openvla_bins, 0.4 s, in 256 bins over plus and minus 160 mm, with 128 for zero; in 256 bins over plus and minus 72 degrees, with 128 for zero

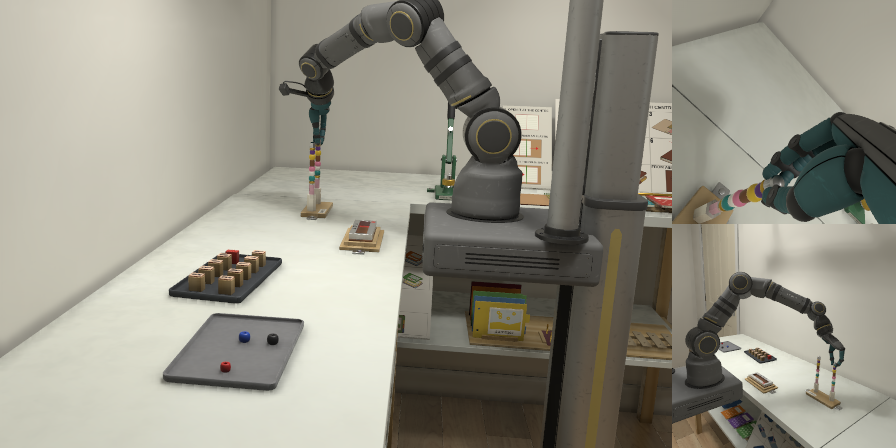R -45 -206 1753, -4 97 23, 17 -22 96, 4, tips 11 31 104, 20 46 105, 6 49 106. Base. Camera 1174, 3 -97 -23

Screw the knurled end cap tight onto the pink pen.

129 129 127 129 76 116 26 123 115 131 130 135 130 130 137 131 128 128 128
